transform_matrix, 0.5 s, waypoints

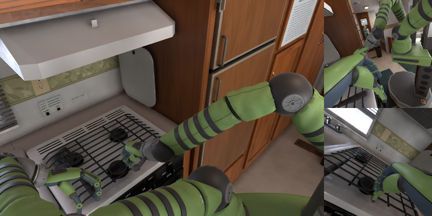R 272 488 70, 18 18 -97, 68 68 25, 13, tips 15 27 146, 23 56 144, 6 56 144. L 63 594 135, -15 -38 -91, -65 74 -20, 46, tips 15 -10 147, 23 -71 144, 6 -71 144. Camera -358 355 783, 82 2 -57, 2 -100 0
right matrix: -0.706 0.685 0.180 0.272 0.708 0.683 0.181 0.488 0.001 0.255 -0.967 0.070; gripper: 0.013; thumb: 0.015 0.027 0.146; index: 0.023 0.056 0.144; middle: 0.006 0.056 0.144
left matrix: -0.747 -0.647 -0.151 0.063 -0.559 0.735 -0.384 0.594 0.359 -0.202 -0.911 0.135; gripper: 0.046; thumb: 0.015 -0.010 0.147; index: 0.023 -0.071 0.144; middle: 0.006 -0.071 0.144

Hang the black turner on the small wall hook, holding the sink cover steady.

right matrix: -0.702 0.687 0.186 0.273 0.712 0.679 0.181 0.489 -0.002 0.260 -0.966 0.049; thumb: 0.015 0.026 0.146
left matrix: -0.752 -0.640 -0.155 0.064 -0.552 0.741 -0.381 0.594 0.359 -0.201 -0.911 0.135; gripper: 0.047; index: 0.023 -0.072 0.144; middle: 0.006 -0.072 0.144
